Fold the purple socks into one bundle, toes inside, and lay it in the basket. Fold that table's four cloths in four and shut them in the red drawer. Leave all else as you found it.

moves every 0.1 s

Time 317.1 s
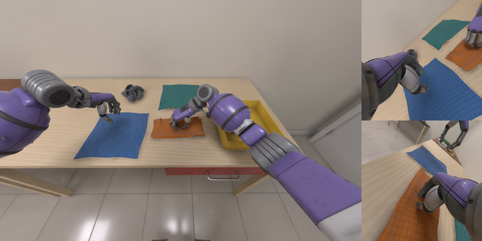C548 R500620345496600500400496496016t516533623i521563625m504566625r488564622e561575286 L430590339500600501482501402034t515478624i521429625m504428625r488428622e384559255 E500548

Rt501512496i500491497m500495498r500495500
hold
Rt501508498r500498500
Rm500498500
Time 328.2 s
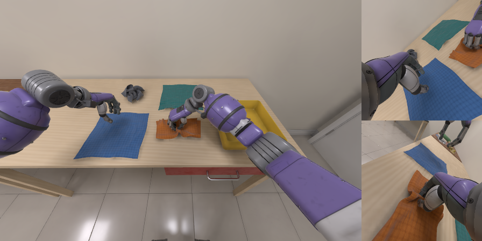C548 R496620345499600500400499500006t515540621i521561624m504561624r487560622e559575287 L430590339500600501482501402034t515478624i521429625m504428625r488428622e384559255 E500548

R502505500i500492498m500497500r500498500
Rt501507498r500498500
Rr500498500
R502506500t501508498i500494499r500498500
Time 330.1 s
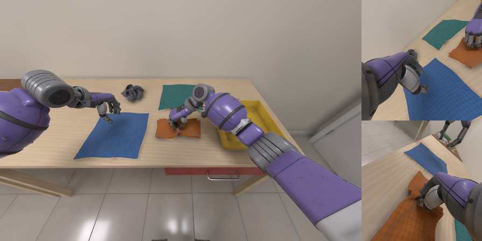C548 R497618344501600500400501500000t516541622i521556624m504557624r487554622e560575287 L430590339500600500482500402034t515478624i521429625m504428625r488428622e384559255 E500548

R500479500
R500477500
R501477500t501510496m501497499r500499500
R501478500i500492497
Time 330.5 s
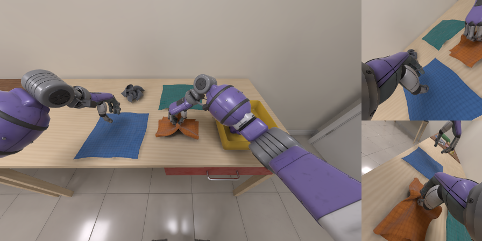C548 R497610345501600500400501500000t516542622i521557624m504557624r487554622e561572288 L430590339500600501482501402034t515478624i521429625m504428625r488428622e384559255 E500548

R501478499
R501478498500501498500
R502478497500501496500
R503478495500500495500
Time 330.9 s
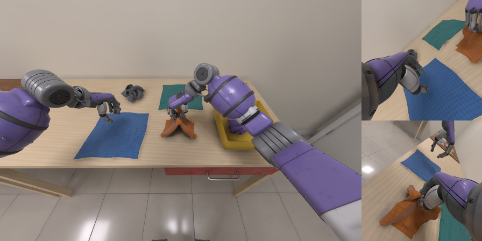C548 R498599344504600500400504501000t516542622i521557624m505557624r487553622e562569290 L430590339500600501482501402034t515478624i521429625m504428625r488428622e384559255 E500548

R506478492500500495500
R508479490500500495500
R509482489500501495500
R510485489499501495500
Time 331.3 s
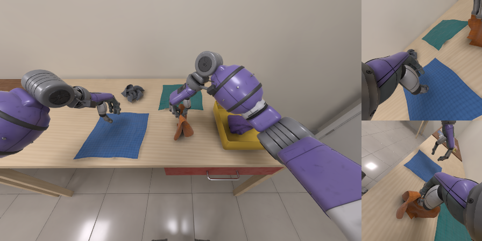C548 R501591339512599500401512502000t516542622i522557624m505557624r487553622e565565291 L430590339500600501482501402034t515478624i521429625m504428625r488428622e384559255 E500548

R510489490499500494500
R511491489500500494500
R511493488500500494500
R513494487499500494500
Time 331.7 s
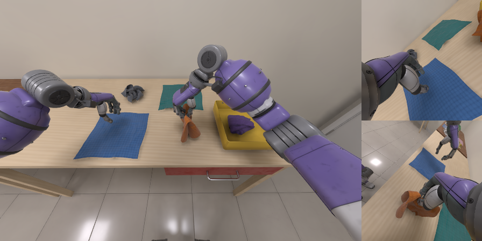C548 R507587334521598500402521502000t516542622i522557624m505557624r487553622e568564291 L430590339500600501482501402034t515478624i521429625m504428625r488428622e384559255 E500548

R515494487499500494500
R516495486500500495500
R516496486500500495500
R517497485500500494500e518492497
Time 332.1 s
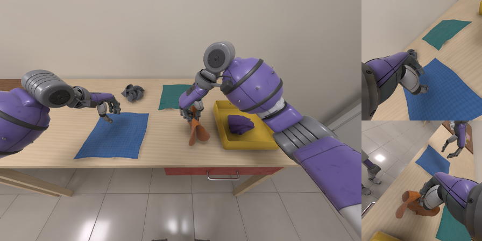C548 R514585328528596500404528502000t516542622i522557624m505557624r487553622e573563290 L430590339500600501482501402034t515478624i521429625m504428625r488428622e384559255 E500548

R518498485500500494500e522487497
R516498487499500495500e519488496
R512499490499500497500e513491497
R506500495
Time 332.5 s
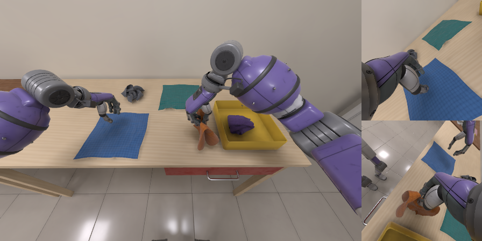C548 R520584323534594500406534501000t516542622i522556624m505557624r487553622e581558288 L430590339500600501482501402034t515478624i521429625m504428625r488428622e383559255 E500548

hold
hold
hold
hold
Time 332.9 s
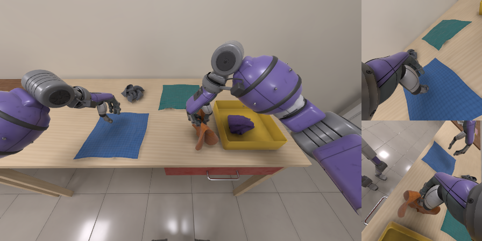C548 R520584323534594499406534501000t516542622i522557624m505557624r487553622e582558288 L430590339500600501482501402034t515478624i521429625m504428625r488428622e384559255 E500548

hold
hold
hold
hold
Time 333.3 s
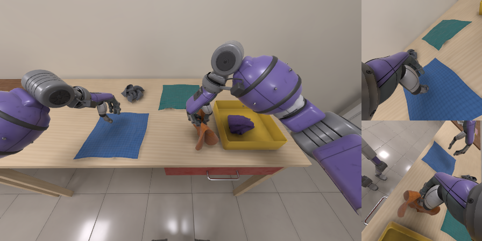C548 R520584323534594499406534501000t516542622i522556624m505557624r487553622e582558288 L430590339500600501482501402034t515478624i521429625m504428625r488428622e384559255 E500548

hold
hold
hold
hold
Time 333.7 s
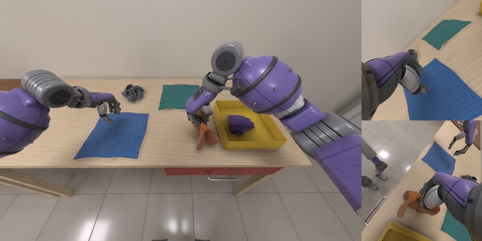C548 R520584323534594499406534501000t516542622i522556624m505557624r487553622e582558288 L430590339500600501482501402034t515478624i521429625m504428625r488428622e384559255 E500548

hold
hold
hold
hold
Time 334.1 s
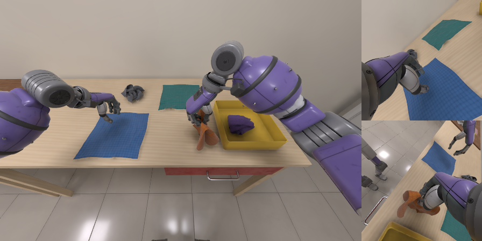C548 R520584323534594499406534501000t516542622i522556624m505557624r487553622e582558288 L430590339500600501482501402034t515478624i521429625m504428625r488428622e384559255 E500548

hold
hold
hold
R498502499500500499500
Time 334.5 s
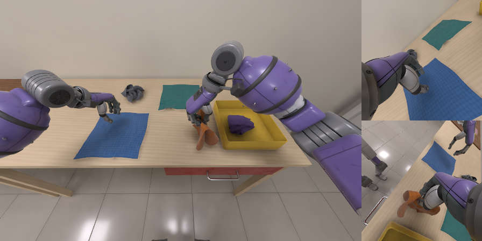C548 R520584323534594499406534501000t516542622i522556624m505557624r487553622e582558288 L430590339500600501482501402034t515478624i521429625m504428625r488428622e384559255 E500548

R495505498500500498500
R491508498500500498500
R489510498500500498500
R488511497500499497500
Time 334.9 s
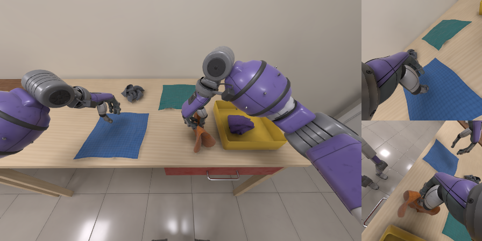C548 R516588322537593499407537501000t516542622i522556624m505557624r487553622e579559289 L430590339500600501482501402034t515478624i521429625m504428625r488428622e384559255 E500548

R487510497
R487509497500500498500
R487509497500500497500
R486508498
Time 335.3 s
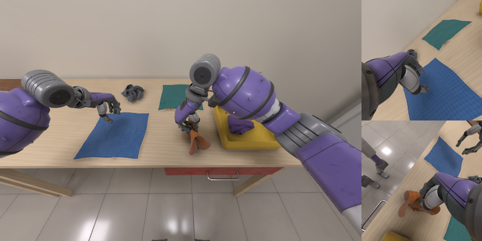C548 R511592321541591499409541500000t516542622i522556624m505557624r487553622e574561290 L430590339500600501482501402034t515478624i521429625m504428625r488428622e384559255 E500548

R485508499500500498500
R485508499500500498500
R486508498501500497500
R486508498
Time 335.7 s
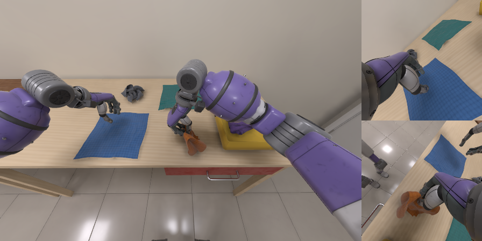C548 R505595320544590500410544501000t516542622i522556624m505557624r487553622e568562292 L430590339500600501482501402034t515478624i521429625m504428625r488428622e384559255 E500548

R487509499500500498500
R487510499500500497500
R487511499500500497500
R488511499500500498500
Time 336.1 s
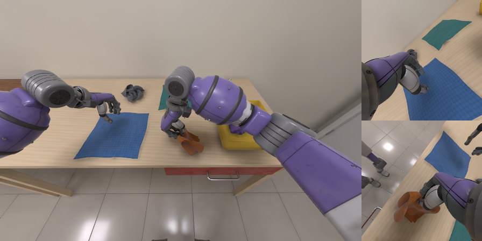C548 R499600320548588499412548501000t516542622i522556624m505557624r487553622e562563293 L430590339500600501482501402034t515478624i521429625m504428625r488428622e384559255 E500548

R489511499500500498500
R489512499500500498500
R489513500500500498500e491496503
R490513500500500497500e492492505
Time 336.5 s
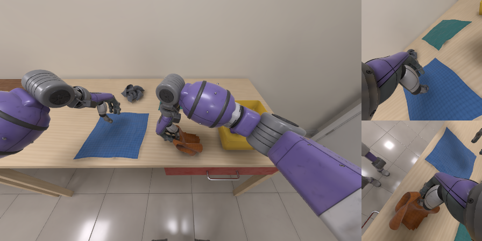C548 R495604320550586499414550501000t516542622i522556624m505557624r487553622e557563294 L430590339500600501482501402034t515478624i521429625m504428625r488428622e384559255 E500548

R491513500500500497500e491495504
R491513500500500497500
R490513500501500497500
R491514500501500497500
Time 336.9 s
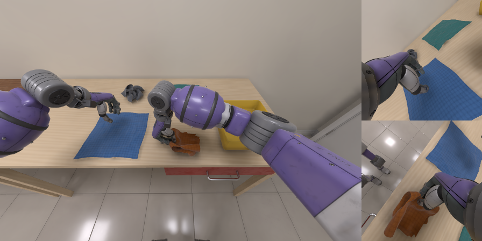C548 R491609320555584499416555501000t516542622i522556624m505557624r487553622e552562295 L430590339500600501482501402034t515478624i521429625m504428625r488428622e384559255 E500548

R492515499500500497500
R494512500
R495508500500500499500
R498504500
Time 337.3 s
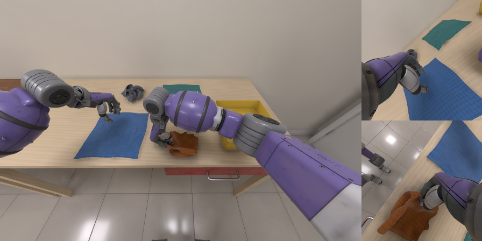C548 R488615320558582499418558501000t516542622i522556624m505557624r487553622e548564295 L430590339500600501482501402034t515478624i521429625m504428625r488428622e384559255 E500548

hold
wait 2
Rt500505498i499495498m500498499r500502500
Rt500497501i499501500m499502500r500506500
Rt499492502i500504501m499504501r500508500
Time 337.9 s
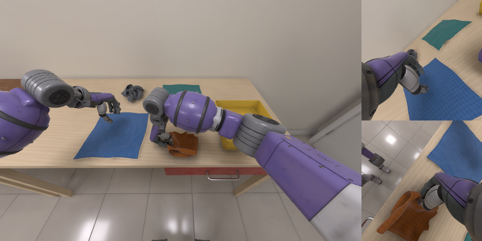C548 R488615320557582499418557501000t516541622i521556624m505557624r487554622e548564295 L430590339500600501482501402034t515478624i521429625m504428625r488428622e384559255 E500548

Rt499491502i500505501
hold
Rt500496500i500503500m500502500r500502500
Rt500495500i500504500m500505500r500505500
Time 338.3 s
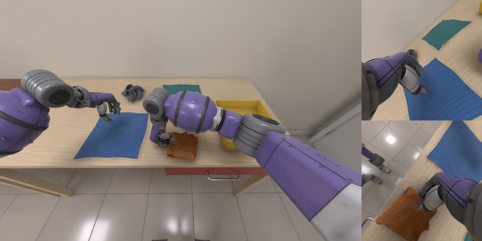C548 R488615320557582499418557501014t515532624i521562625m504561625r487562622e548564295 L430590339500600501482501402034t515478624i521429625m504428625r488428622e384559255 E500548

hold
hold
Rt500497500i500502500m500502500r500502500
Rt500496500i500504500m500504500r500504500
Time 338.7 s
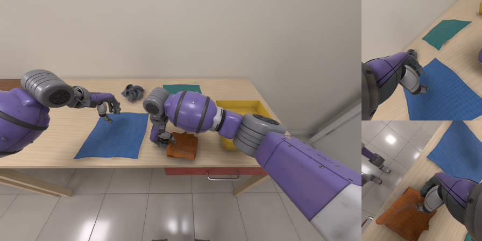C548 R488615320557582499418557501022t515528624i521565625m504566625r487566622e548564295 L430590339500600501482501402034t515478624i521429625m504428625r488428622e384559255 E500548

hold
hold
hold
R499497500
R497492500
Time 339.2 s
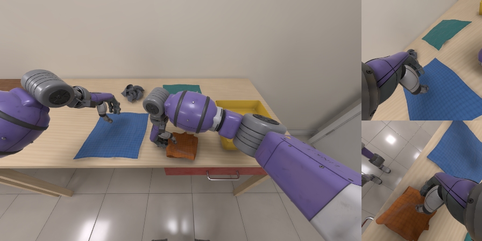C548 R488615320557582499418557501029t514525624i521569625m504569625r487570622e548564295 L430590339500600501482501402034t515478624i521429625m504428625r488428622e384559255 E500548

R494486500
R492482500
R490476500
R490475500
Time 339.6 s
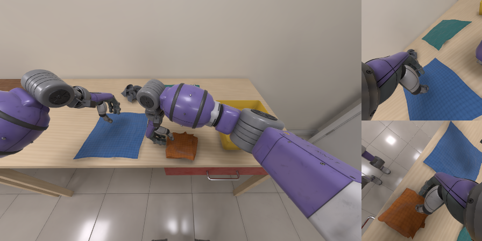C548 R485607320557582499418557501029t514525624i521569625m504569625r487570622e545560296 L430590339500600501482501402034t515478624i521429625m504428625r488428622e384559255 E500548

R494483500
hold
hold
hold
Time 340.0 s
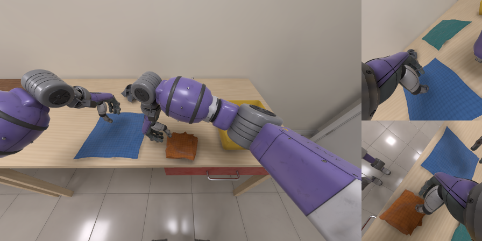C548 R483602320557582499418557501029t514525624i521569625m504569625r487570622e543558297 L430590339500600501482501402034t515478624i521429625m504428625r488428622e383559255 E500548

R502496502500502502500e506495502
R505490505501504506500e515492503
R510484509502506509500e525491503
R514481510501508512500e530494501
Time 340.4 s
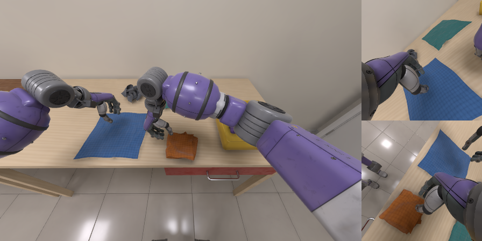C548 R485600321553585498415553505029t514525624i521569625m504569625r487570622e549556298 L430590339500600501482501402034t515478624i521429625m504428625r488428622e384559255 E500548

R516480512501510513500
R517483512502510513500
R518486511502510513500
R519489511501510513500t501499500i500501500
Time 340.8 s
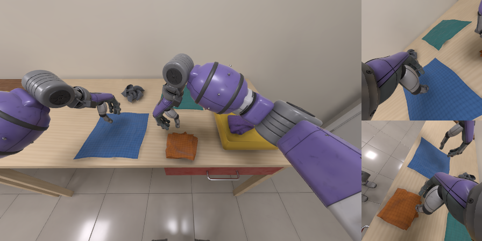C548 R491592326535594495408535519029t514525624i521569625m504569625r487570622e563556296 L430590339500600501482501402034t515478624i521429625m504428625r488428622e384559255 E500548

R520493512502511510500
R521495512503513507500m500501500r500501500
R522496512503515506500t500499500
R522497512503515506500i500501500
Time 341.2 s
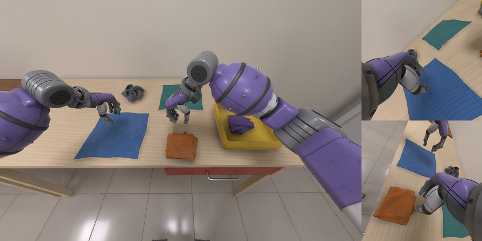C548 R499589331520598493409521536031t515524624i521570625m504570625r487571622e574558291 L430590339500600501482501402034t515478624i521429625m504428625r488428622e384559255 E500548

R525498513504515505500
R526498513504515505500t500499500m500501500r500501500
R526498512503515505500
R529498513503515506500t500498500i500501500
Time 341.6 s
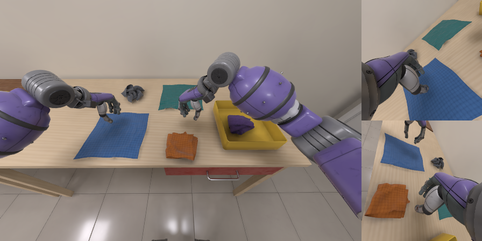C548 R511588337510599495420511559033t515523624i521571625m504571625r487572622e584560286 L430590339500600501482501402034t515478624i521429625m504428625r488428622e384559255 E500548

R530499513504514506500t500499500
R529499513504514505500m500501500
R524499510503512504500
R518500508502509503500
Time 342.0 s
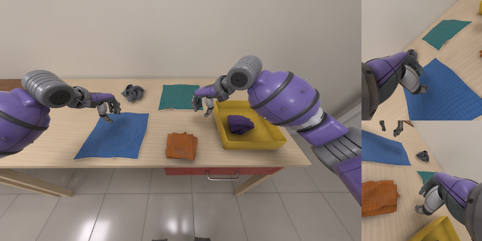C548 R523588342501600499433501575034t515522624i521572625m504572625r487572622e592561279 L430590339500600501482501402034t515478624i521429625m504428625r488428622e383559255 E500548

R509500504
R503501501
hold
hold
B504500500
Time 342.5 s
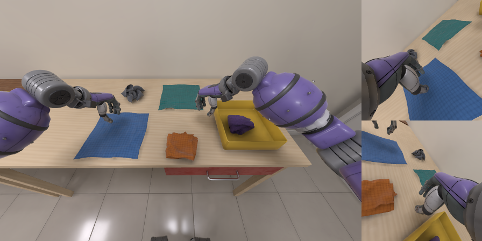C548 R525588343500600500436500577034t515522624i521572625m504572625r487572622e594562277 L430590339500600501482501402034t515478624i521429625m504428625r488428622e384559255 E500548

B515500500
B530500501
B544500501
B553500501
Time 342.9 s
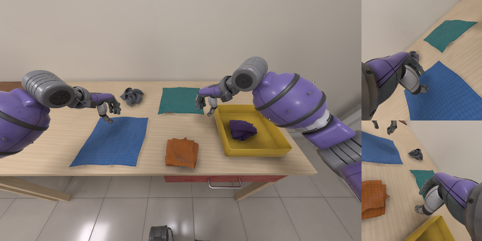C548 R525588343500600500436500577034t515522624i521572625m504572625r487572622e594562278 L430590339500600501482501402034t515478624i521429625m504428625r488428622e384559255 E500548

B556500502
B554500502
B547500501
B533500500
